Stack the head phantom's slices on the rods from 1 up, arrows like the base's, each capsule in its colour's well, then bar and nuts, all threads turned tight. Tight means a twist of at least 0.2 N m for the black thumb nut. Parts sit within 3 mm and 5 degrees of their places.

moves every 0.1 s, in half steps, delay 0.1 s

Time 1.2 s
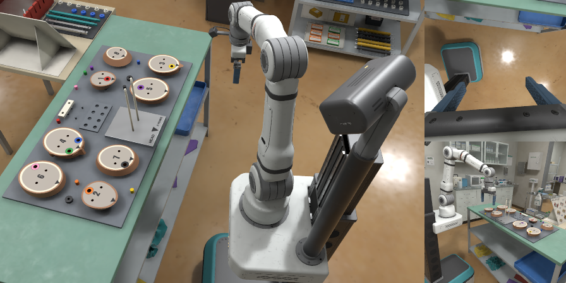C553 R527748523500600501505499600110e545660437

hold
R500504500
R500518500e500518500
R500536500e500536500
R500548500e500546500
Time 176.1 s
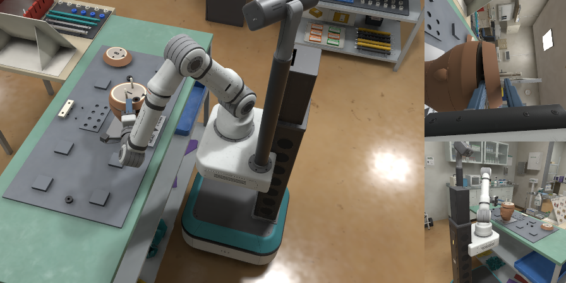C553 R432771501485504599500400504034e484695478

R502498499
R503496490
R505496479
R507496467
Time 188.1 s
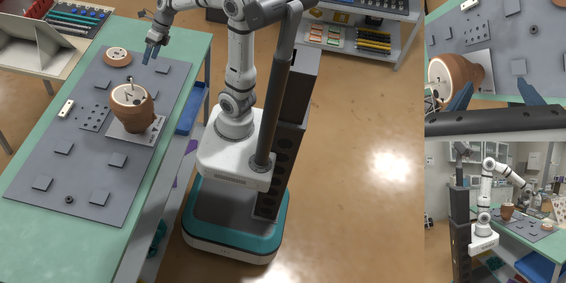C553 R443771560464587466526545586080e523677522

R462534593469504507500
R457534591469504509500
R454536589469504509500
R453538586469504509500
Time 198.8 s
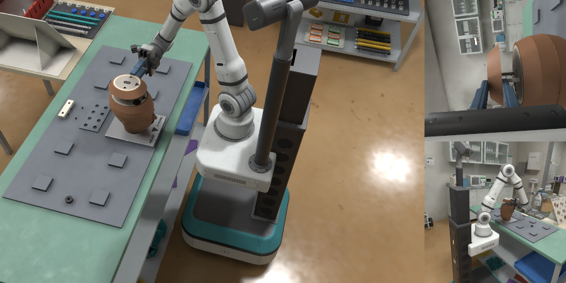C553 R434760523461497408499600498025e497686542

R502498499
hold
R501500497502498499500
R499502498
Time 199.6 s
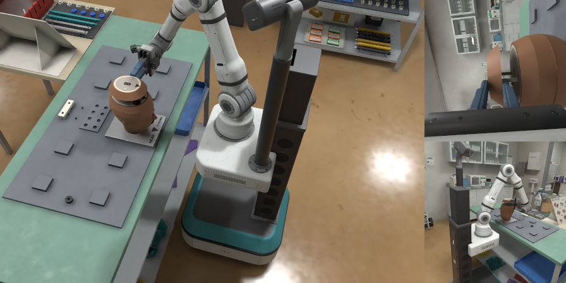C553 R434761523461500408500600500025e497685542

hold
R500506500
R501514502502500499500
R501518502504500499500
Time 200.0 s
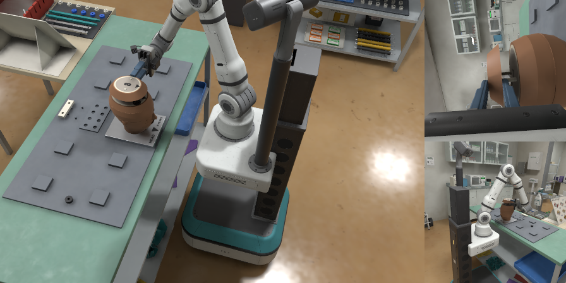C553 R434762522461500408500600500025e497686542

R500516500504500499500
R500508500
hold
hold
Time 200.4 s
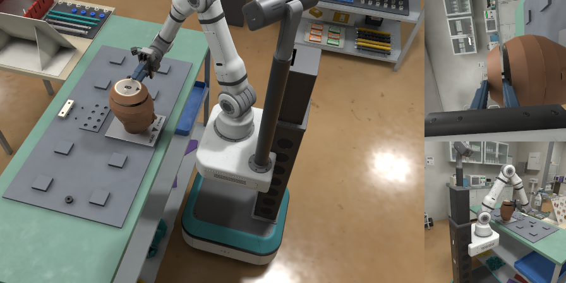C553 R434765523461503408501600503025e496686543

R500498500
R500500500500500500510
R500500500500500500505
hold
hold
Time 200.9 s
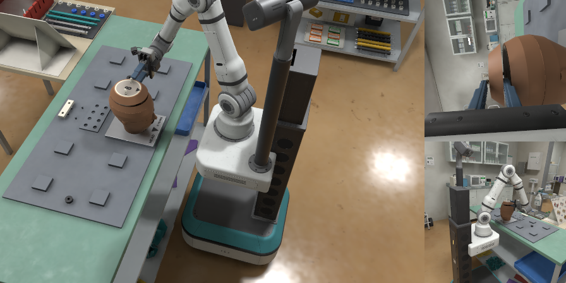C553 R434765523461504408501600503031e496686543

R501498502
R504498511
R510498520
R513498529
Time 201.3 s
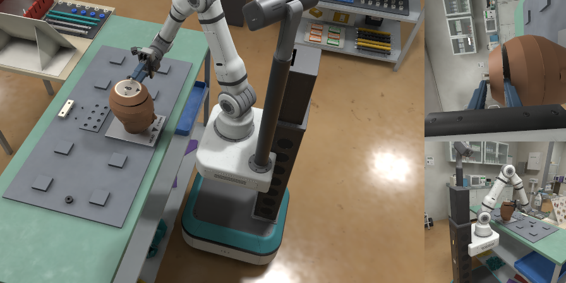C553 R434765523461504408501600503030e496686543

R515494535
R514482538
R511474534500500500540
R498478522506500498540
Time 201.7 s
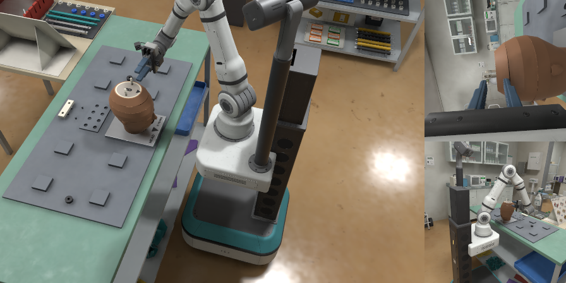C553 R437763530461503408501600503030e498686546

R479490512513498495540
R456504501523498492540
R439516497530498489540
R432524495536496487540
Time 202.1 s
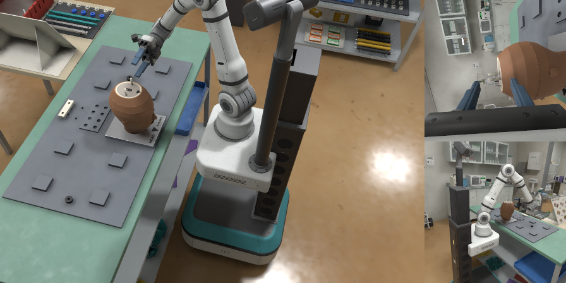C553 R433761534462513408505599513060e500685543

R428528497538496486535
R428530497538498486500
R429532499538498486500
R429534499536496487500
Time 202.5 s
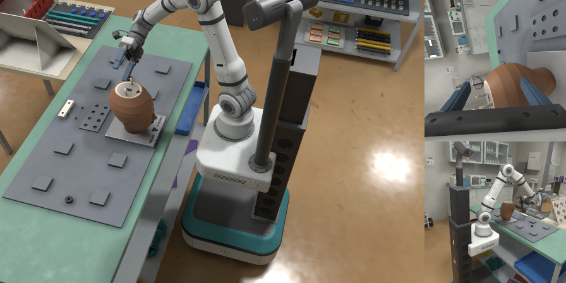C553 R417767533468541415514591538096e495686540

R427536499536496489500
R428538501538498488500
R430538500538498488500
R430542500538498488500
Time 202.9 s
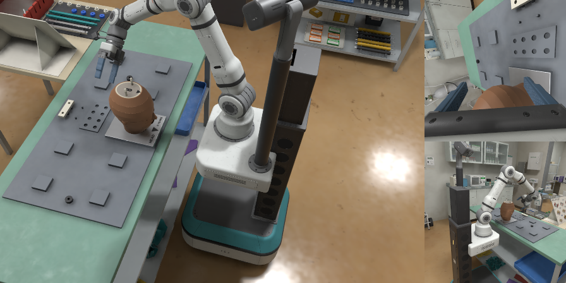C553 R402774533475565429521576562104e487689537

R428544501538496488500
R430546500537496491500
R430548500537496491500
R430550502537498491500
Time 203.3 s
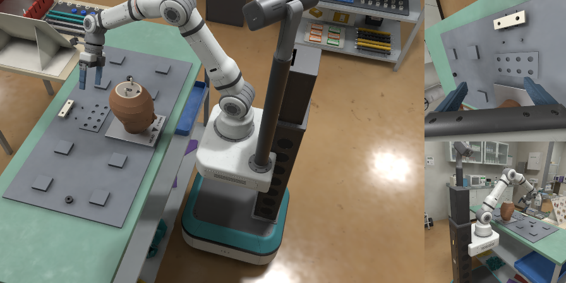C553 R387784533484585449525553581104e475695534

R429552503539498490500
R429554503539496490500
R429554503537496491500
R433554504535496491500
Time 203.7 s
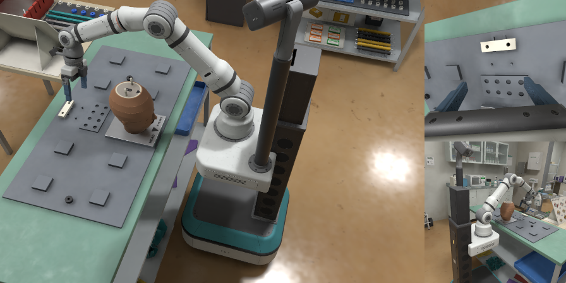C553 R371795534493596474526527593104e460705530

R439550503533498492500
R456538501526498495500
R473524502516498496500
R488508502
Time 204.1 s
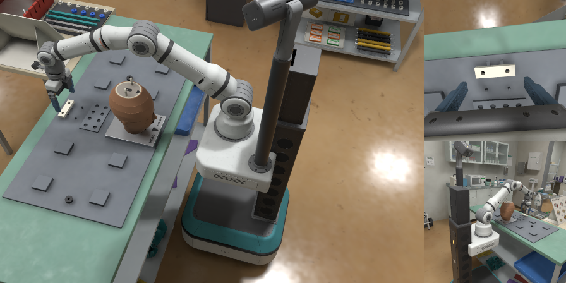C553 R358805534499600497525503597104e447720525

hold
hold
hold
hold
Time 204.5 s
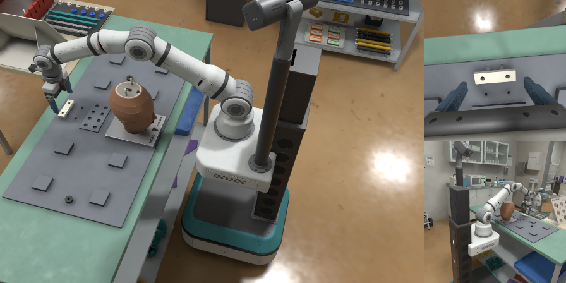C553 R357806535500600500525500597104e445722524

hold
R502512499
R502526499
R502536499
R504538499
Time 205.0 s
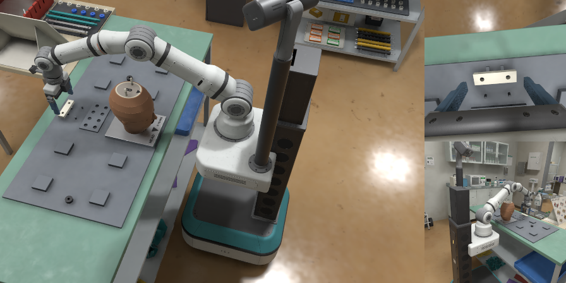C553 R357809535500600500525500597104e445723524

R504532499
R500524500
R500512500
hold
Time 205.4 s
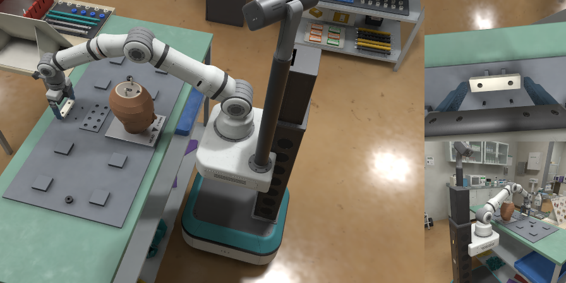C553 R357816534500600500525500597104e444725524

hold
R500500500500500500478
hold
hold
